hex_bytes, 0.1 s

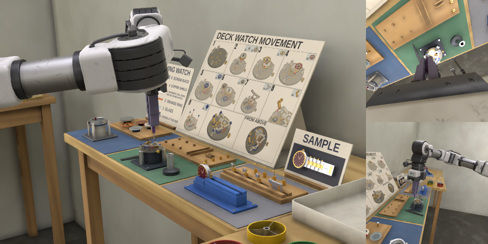R -86 340 1368, 1 100 1, 29 1 -96, 8. Base. Camera 1281, -1 25 97, 100 5 0

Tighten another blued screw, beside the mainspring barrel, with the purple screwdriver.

8018017FA8097FBAD2FF2800800800
